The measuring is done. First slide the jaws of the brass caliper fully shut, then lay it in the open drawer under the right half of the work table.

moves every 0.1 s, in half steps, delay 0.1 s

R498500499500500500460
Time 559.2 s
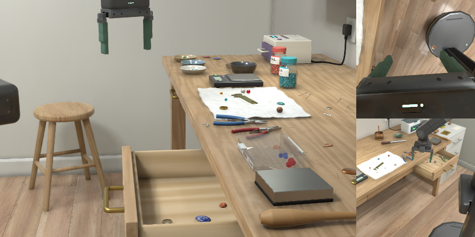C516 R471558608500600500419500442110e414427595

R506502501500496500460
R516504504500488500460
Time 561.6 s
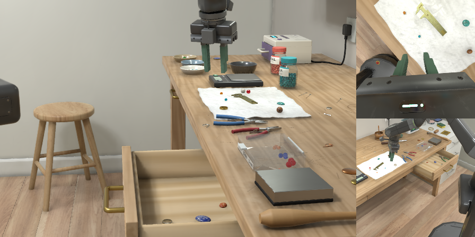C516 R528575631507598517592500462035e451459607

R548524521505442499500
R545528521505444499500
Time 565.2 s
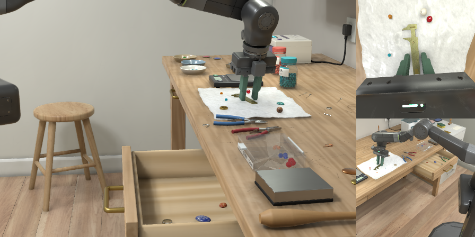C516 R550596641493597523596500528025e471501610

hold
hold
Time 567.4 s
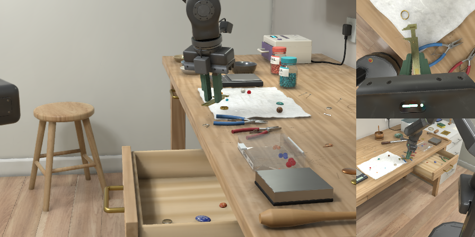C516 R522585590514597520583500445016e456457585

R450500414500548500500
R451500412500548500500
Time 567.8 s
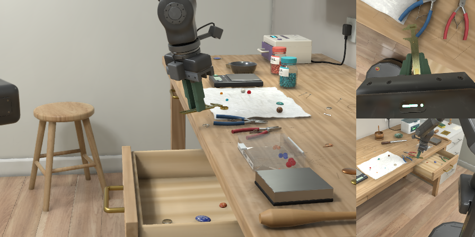C516 R511586571520597514557500418016e451451577

R446500409500546500500
R445502407500542500500
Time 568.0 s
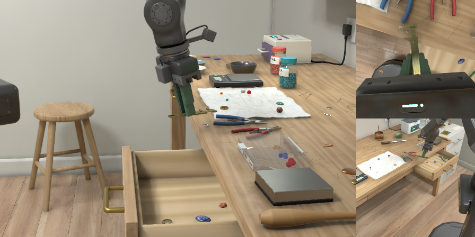C516 R506586561522597511542500409016e449449572

R446506409500540500500
R456524424498536499500
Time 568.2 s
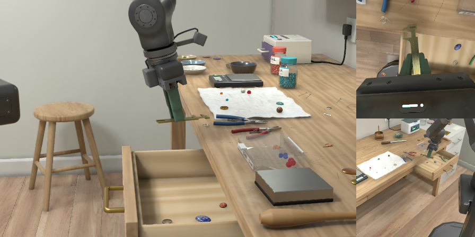C516 R500586551523597507527501404016e448447567

R469544445497528501500
R486554471499516502500
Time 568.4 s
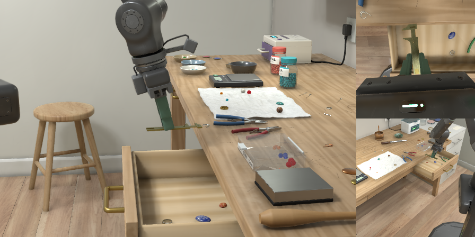C516 R496590543525597504514500401016e448447562

R499552490500506500500
R507538499
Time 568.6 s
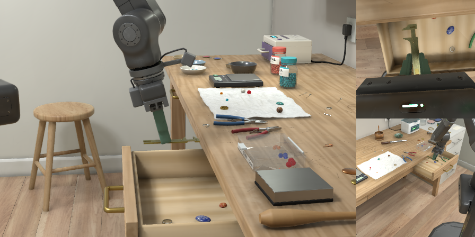C516 R495596541524597503509500400016e451451560

R512522502
R510508503
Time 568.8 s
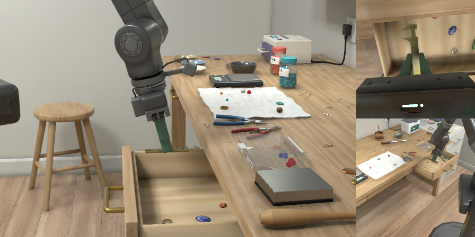C516 R496600541524597502509500400016e455455559

hold
hold
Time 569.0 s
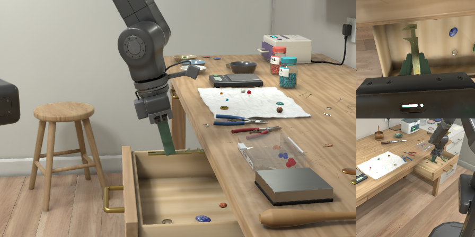C516 R497601541524597502509500400016e456457560

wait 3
R497496501
hold
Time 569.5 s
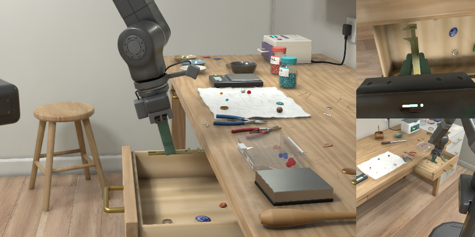C516 R497600541524597502509500400016e456457560

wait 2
R500498500
R504498500
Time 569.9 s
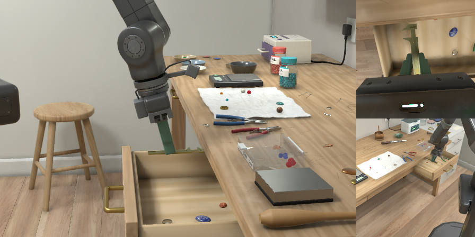C516 R497600541524597502509500400016e456456560

R508498502
R508498502
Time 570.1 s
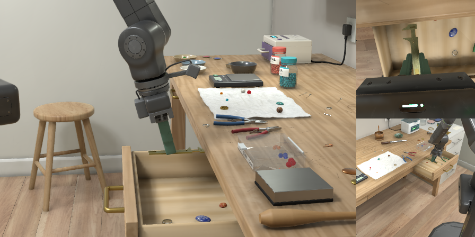C516 R498600541524597502509500400016e456457560

R509498500
R509498500
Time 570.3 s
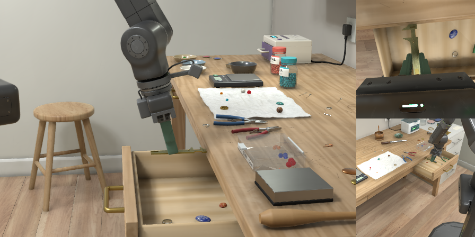C516 R499600542524597502509500400016e456457560

R511498501
R511498501
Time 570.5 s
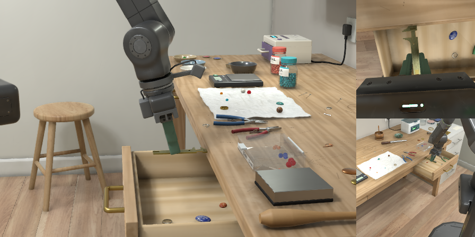C516 R500600542524597503510500400016e456457560

R511498501
R511498501
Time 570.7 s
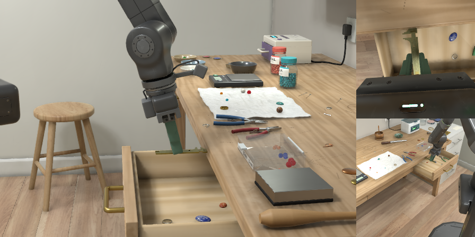C516 R501600542524597502509500400016e457458560

R509498500
R509498500
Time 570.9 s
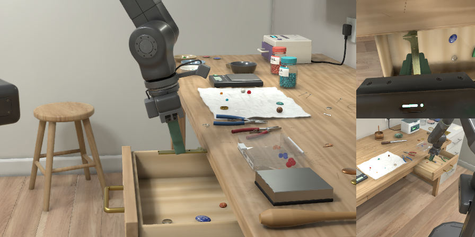C516 R503600542524597502510500400016e457458561

R511496501
R498498499
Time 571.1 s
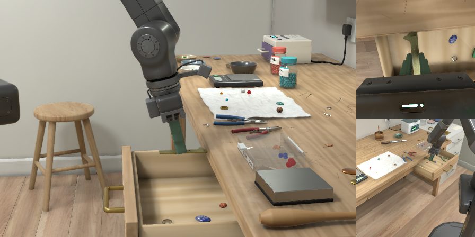C516 R503600542523597503509500400016e457458561

hold
hold
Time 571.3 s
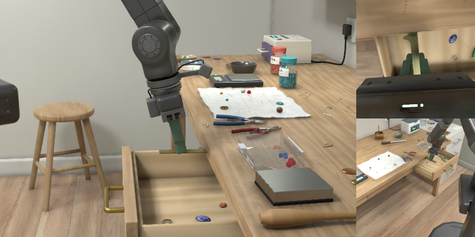C516 R503600542523597502509500400016e457458561

hold
hold
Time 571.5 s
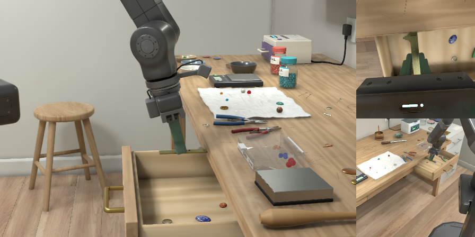C516 R503600542524597502510500400016e457458561

R499498502
hold
R494502499
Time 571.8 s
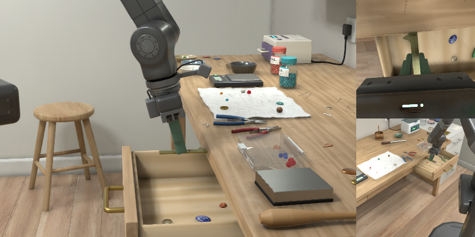C516 R503600542524597502509500400016e457458561

R487510499
R482520499
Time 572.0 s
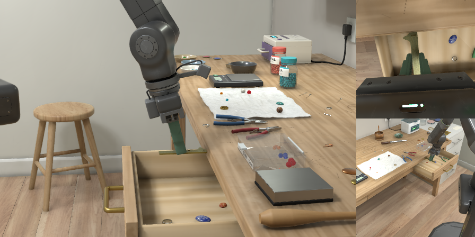C516 R503601542524597502509500400016e457458560

R484530500
R493540501
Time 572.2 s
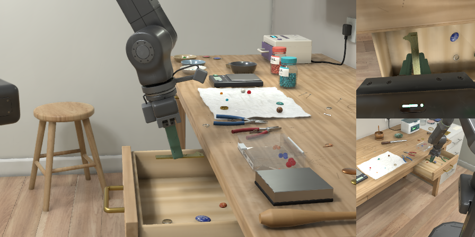C516 R501603542524597502509500400016e458459560

R502548501
R507552499
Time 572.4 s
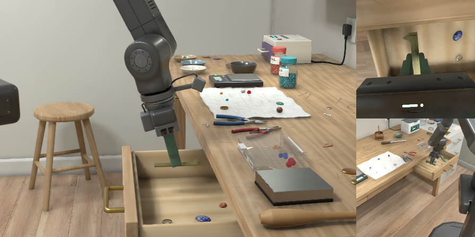C516 R501608542524597502509500400016e461463560

R509554500
R506548501
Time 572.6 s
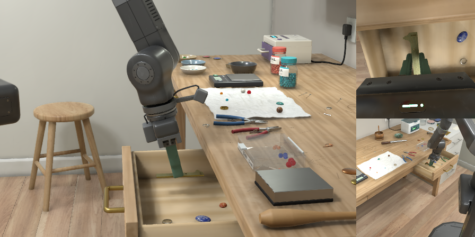C516 R502615542524597503509500400016e464468559

R505540503
R502528501
